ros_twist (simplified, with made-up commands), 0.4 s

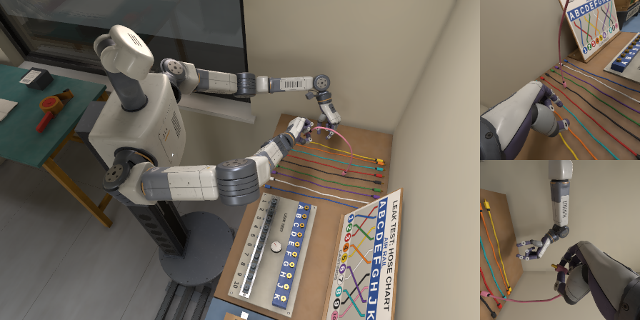R 590 152 288, 77 29 -57, -15 95 28, 0, tips 15 37 103, 18 58 109, 6 46 62, -10 44 56, -22 42 51. L 661 301 114, -22 -30 -93, -80 60 0, 16, tips 15 -25 125, 15 -68 126, 6 -44 74, -10 -40 66, -22 -39 60. Base. Camera 504 -633 1203, -14 57 -81, 99 13 -8

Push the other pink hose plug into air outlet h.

right_twist: {linear: {x: -0.151, y: 0.030, z: 0.000}, angular: {x: -0.07, y: -0.38, z: 0.00}}
right_gripper: {position: 0.000}
right_thumb: {thumb_x: 0.000, thumb_y: 0.005, thumb_z: -0.003}
right_index: {index_x: 0.001, index_y: -0.005, index_z: -0.003}
right_middle: {middle_x: 0.000, middle_y: 0.000, middle_z: 0.000}
right_ring: {ring_x: 0.000, ring_y: 0.000, ring_z: 0.000}
right_little: {little_x: 0.000, little_y: 0.000, little_z: 0.000}
left_twist: {linear: {x: 0.000, y: 0.000, z: 0.000}, angular: {x: 0.00, y: 0.00, z: 0.00}}
left_gripper: {position: 0.016}
left_thumb: {thumb_x: 0.000, thumb_y: 0.000, thumb_z: 0.000}
left_index: {index_x: 0.000, index_y: 0.000, index_z: 0.000}
left_middle: {middle_x: 0.000, middle_y: 0.000, middle_z: 0.000}
left_ring: {ring_x: 0.000, ring_y: 0.000, ring_z: 0.000}
left_little: {little_x: 0.000, little_y: 0.000, little_z: 0.000}
cmd_vel: {linear: {x: 0.000, y: 0.000}, angular: {z: 0.000}}
